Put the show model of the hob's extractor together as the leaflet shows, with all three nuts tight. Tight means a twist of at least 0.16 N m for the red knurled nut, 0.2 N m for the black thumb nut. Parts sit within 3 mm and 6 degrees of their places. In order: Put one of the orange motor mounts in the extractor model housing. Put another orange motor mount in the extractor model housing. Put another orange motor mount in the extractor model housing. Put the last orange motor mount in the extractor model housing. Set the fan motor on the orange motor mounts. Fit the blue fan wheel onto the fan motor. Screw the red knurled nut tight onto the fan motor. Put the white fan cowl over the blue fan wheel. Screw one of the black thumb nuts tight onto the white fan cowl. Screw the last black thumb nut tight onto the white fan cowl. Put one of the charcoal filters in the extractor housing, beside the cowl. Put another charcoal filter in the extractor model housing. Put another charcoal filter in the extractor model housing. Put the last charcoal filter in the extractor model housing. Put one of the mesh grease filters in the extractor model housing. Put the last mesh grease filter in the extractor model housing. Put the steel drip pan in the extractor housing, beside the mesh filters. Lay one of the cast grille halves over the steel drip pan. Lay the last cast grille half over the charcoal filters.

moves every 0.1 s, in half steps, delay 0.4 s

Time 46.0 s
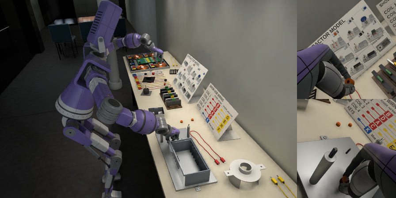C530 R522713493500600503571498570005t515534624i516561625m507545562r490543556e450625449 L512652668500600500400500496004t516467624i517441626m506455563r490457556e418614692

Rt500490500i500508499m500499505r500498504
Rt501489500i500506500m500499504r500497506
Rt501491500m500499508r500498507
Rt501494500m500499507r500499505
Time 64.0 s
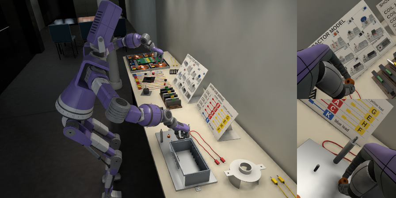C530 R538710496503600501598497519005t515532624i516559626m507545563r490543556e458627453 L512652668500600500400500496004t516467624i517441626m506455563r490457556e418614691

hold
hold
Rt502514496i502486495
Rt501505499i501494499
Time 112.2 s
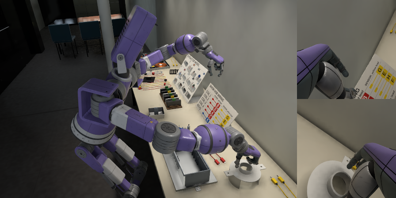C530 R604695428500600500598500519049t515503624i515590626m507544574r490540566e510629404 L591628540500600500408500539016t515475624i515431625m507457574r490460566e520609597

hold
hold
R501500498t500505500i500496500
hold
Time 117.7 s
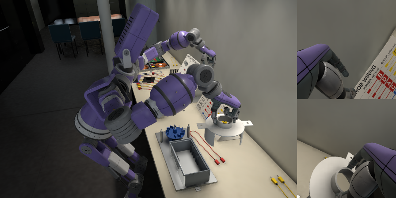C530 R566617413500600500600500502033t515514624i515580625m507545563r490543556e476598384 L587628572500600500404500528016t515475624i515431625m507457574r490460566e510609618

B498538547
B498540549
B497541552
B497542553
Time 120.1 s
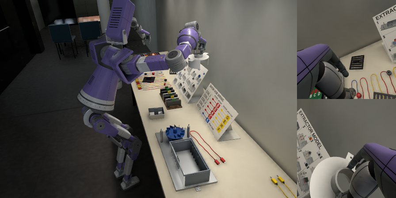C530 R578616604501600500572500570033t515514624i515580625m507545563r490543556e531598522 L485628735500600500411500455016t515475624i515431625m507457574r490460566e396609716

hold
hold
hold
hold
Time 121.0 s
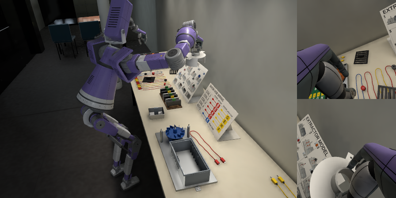C530 R575617612501600500569499572033t515514624i515580625m507545563r490543556e531598531 L478628740500600500412500452016t515475624i515431625m507457574r490460566e388609719

L519594536500482500500
L519600536500482500500
L520600534501482498500e516524502
L520596534503482500500
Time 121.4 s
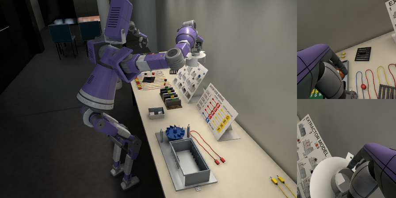C530 R575617612501600500569499572033t515514624i515580625m507545563r490543556e531598531 L480639744500600500416500446025t515481624i515425625m507457574r490460566e389613719

L519596536503482500500
L519600536500484500500
L519600536500484500500
L521600537501484498500
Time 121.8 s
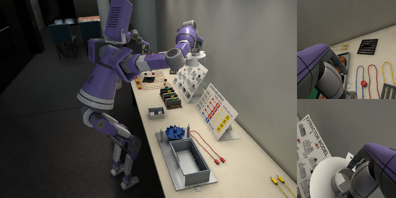C530 R575617612501600500569499572033t515514624i515580625m507545563r490543556e531598531 L484659751500600499423499436026t515482624i515425625m507457574r490460566e392618720

L519598536503484500500
L515592530503486500500e543534494
Rt502518497 L512584521501486498500
L508564513501490498500
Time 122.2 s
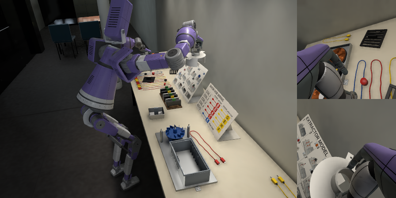C530 R575617612501600500569499572033t515514624i515580625m507545563r490543556e531598531 L488679758499600499431499428026t515482624i515425625m507457574r490460566e399625720

L503544507500494500500
L500522503502496501500
hold
hold
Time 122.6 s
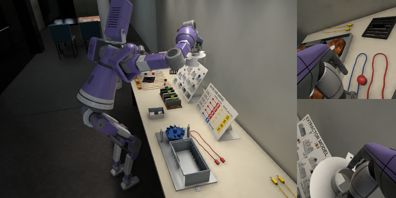C530 R575617612501600500569499572033t515514624i515580625m507545563r490543556e531598531 L492698764500600500439500421026t515482624i515425625m507457574r490460566e408632718

hold
L513508506
L524516512
L532526513
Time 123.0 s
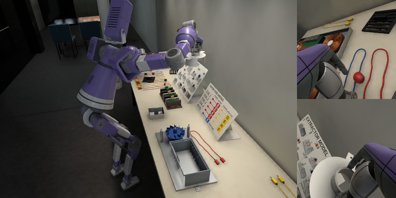C530 R575617612501600500569499572033t515514624i515580625m507545563r490543556e531598531 L492704765499600500442500419026t515482624i515425625m507457574r490460566e410635717

L528530512501500498500
L517534507
L507536505
L502534501
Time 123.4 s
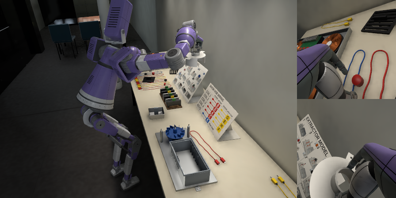C530 R575617612501600500569499572033t515514624i515580625m507545563r490543556e531598531 L495706766499600500442500419026t515482624i515425625m507457574r490460566e414636717

L500528500
hold
L500506500
hold
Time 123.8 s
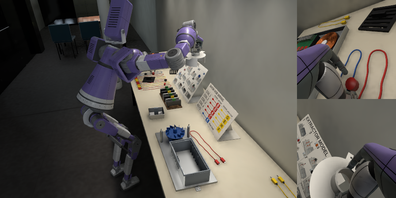C530 R575617612501600500569499572033t515514624i515580625m507545563r490543556e531598531 L498713768500600500442500419026t515482624i515425625m507457574r490460566e420640714

hold
Lt500497500i500502500
Lt500495500i500504500
Li500504500
Lt500496500i500504500
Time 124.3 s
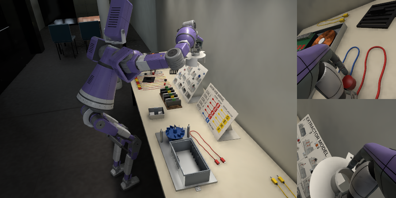C530 R575617612501600500569499572033t515514624i515580625m507545563r490543556e531598531 L498716768500600500442500419026t515481624i515425625m507457574r490460566e422642713

Lt500497500i500504500
Lt500497500i500504500
Lt500497500i500504500
Lt500496500i500505500
Li500505500
Li500503499
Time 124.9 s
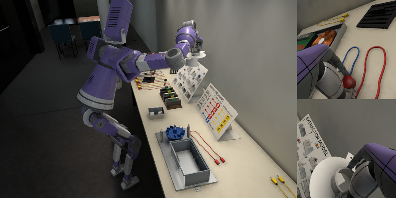C530 R575617612501600500569499572033t515514624i515580625m507545563r490543556e531598531 L498716768500600500442500419017t515476624i515430625m507457574r490460566e422642713

Lt500492498i501509498m500500498r500500498
Lt501485495i502514495m500500497r500500497
L500496500t501483495i502516495m500500497r500500497
L500482497t501483495i502517495m500500497r500500497
L501462491498502499500m500500497r500500497
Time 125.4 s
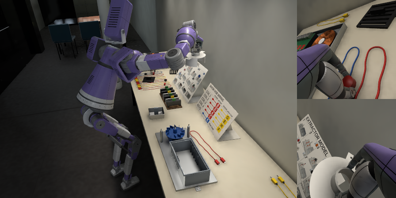C530 R575617612501600500569499572033t515514624i515580625m507545563r490543556e531598531 L498716768500600500442500419013t515473625i515434625m507457574r490460566e422642713

L506444470498508499500m500500497r500500497e470468518
L510434448500512500500m500500497r500499497
L514432429500516500500
L515438417499518502500m500500497r500499497
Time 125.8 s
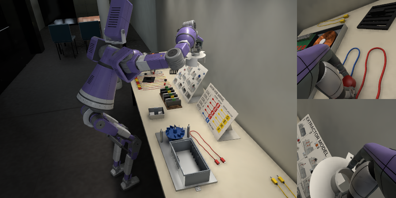C530 R575617612501600500569499572033t515514624i515580625m507545563r490543556e531598531 L498713767500600500442500419011t515472624i515435625m507456570r490460562e421641714

L516446411499518502500
L518452405499518502500
L519454403498518499500m500499498r500499499
L519454401497520500500e497482505
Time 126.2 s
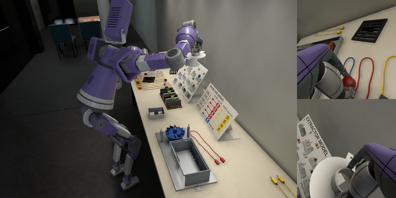C530 R575617612501600500569499572033t515514624i515580625m507545563r490543556e531598531 L501700756501600501435501424011t515472624i515436625m507456566r490459558e414635717

L517458404499520502500e505482503
L518460402499518502500e510484503
L520460399497518500500
L519462401497518500500
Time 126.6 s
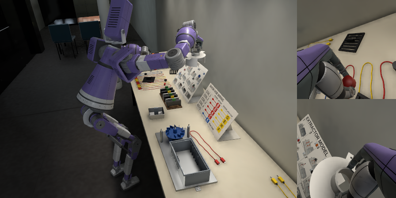C530 R575617612501600500569499572033t515514624i515580625m507545563r490543556e531598531 L504691737501600500426501433012t515472624i515436625m507456563r490458556e410632718

L519462401500518500500
L519464401500518500500
L519464401499518502500
L519466403499518502500e546490494
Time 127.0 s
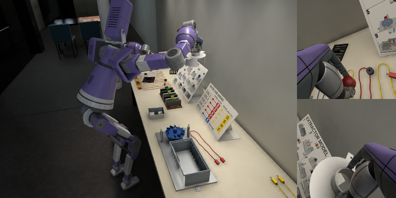C530 R575617612501600500569500572033t515514624i515580625m507545563r490543556e531598531 L508682717500600500418500443012t515472624i515436625m507455563r490457556e412629719

L518478410500518500500e545492492
L515490420498518499500
L508510447497514500500
L505522476499510502500
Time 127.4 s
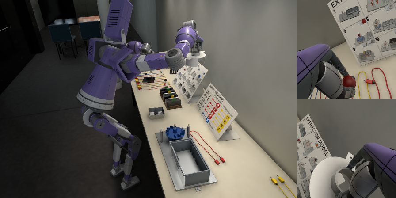C530 R575617612501600500569499572033t515514624i515580625m507545563r490543556e531598531 L511675697500600500411500454012t515472624i515436625m507455563r490457556e419629718

L501520496
L500510500
hold
hold
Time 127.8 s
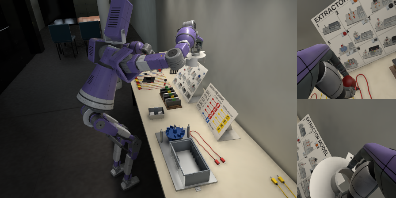C530 R575617612501600500569499572033t515514624i515580625m507545563r490543556e531598531 L514674683500600499407500464012t515472624i515436625m507455563r490457556e427629716

hold
B497497497
B492492491
B486487484
B480482478
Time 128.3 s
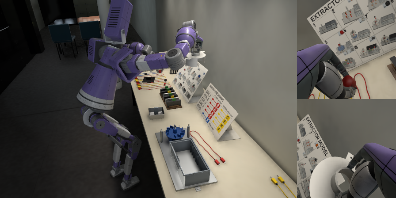C530 R575617612501600500569499572033t515514624i515580625m507545563r490543556e531598531 L514676683500600499406499466012t515472624i515436625m507455563r490457556e427630716

B475477472
B470472466
B467469462
B463466458
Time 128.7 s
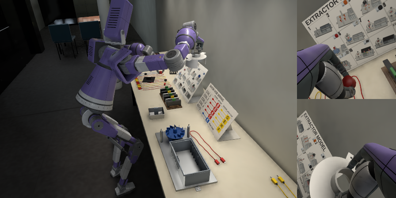C530 R575617603501600500572500570033t515514624i515580625m507545563r490543556e529598525 L516676675500600499405499468012t515472624i515436625m507455563r490457556e429630712

B460464456
B459464455
B459464455
B460464454
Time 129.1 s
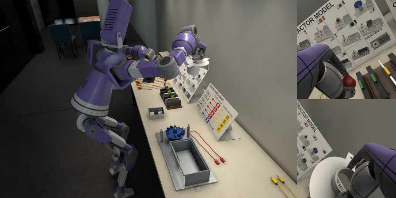C530 R572617571501600500578500563033t515514624i515580625m507545563r490543556e520598500 L520676649499600499402499478012t515472624i515436625m507455563r490457556e436630695

B460464455
B463466459
B466468462
B469472465
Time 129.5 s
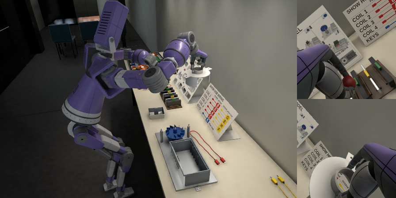C530 R563617530501600500585499552033t515514624i515580625m507545563r490543556e502598466 L521676613499600499400499491012t515472624i515436625m507455563r490457556e445630671

B474476470
L500500503498500499500 B479480476
B485485482
B491491489
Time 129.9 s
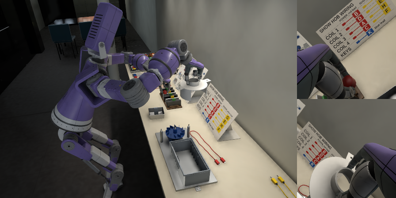C530 R550617493501600500591499542033t515514624i515580625m507545563r490543556e482598437 L519676582499600500400499502012t515472624i515436625m507455563r490457556e449630647

hold
hold
hold
hold
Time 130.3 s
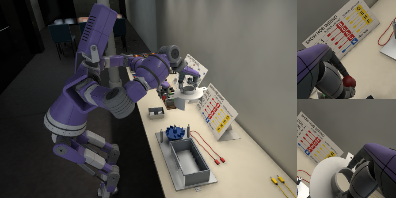C530 R541617474501600500593499536034t515514624i515580625m507545563r490543556e468598420 L516676564500600499400500509012t515472624i515436625m507455563r490457556e451630632

hold
L498500499
hold
hold
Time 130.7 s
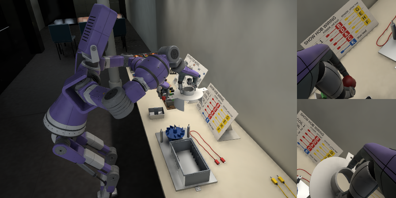C530 R541617474501600500593500536034t515514624i515580625m507545563r490543556e467598419 L516676564500600499400500509012t515472624i515436625m507455563r490457556e451630631

hold
L505500479
L510502455
L516504426
L518506405
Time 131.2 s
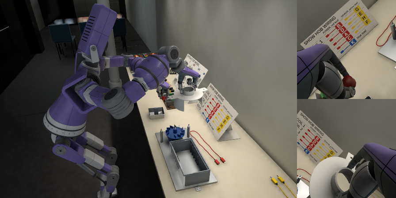C530 R541617474501600500593499536034t515514624i515580625m507545563r490543556e467598419 L516676564500600499400500509012t515472624i515436625m507455563r490457556e451630631

L520506392e564508413
L523506389e560506405
L524506387501502498500e555504399
L523508384e547504396
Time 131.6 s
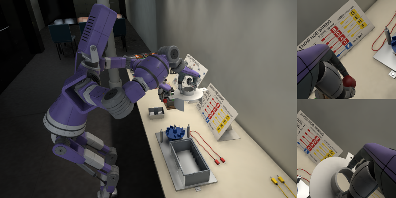C530 R541617474501600500593499535034t515514624i515580625m507545563r490543556e467598419 L518677553500600499400500509012t515472624i515436625m507455563r490457556e456632625

L523506384e539502393
L523506389e530502392
L521514397e520504399
L519524411e510508409
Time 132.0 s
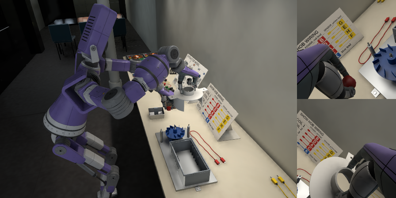C530 R541617474501600500593499535034t515514624i515580625m507545563r490543556e467598419 L522678530500600500400500510012t515472624i515436625m507455563r490457556e468633606

L513532440
L505534472
L502524494
hold
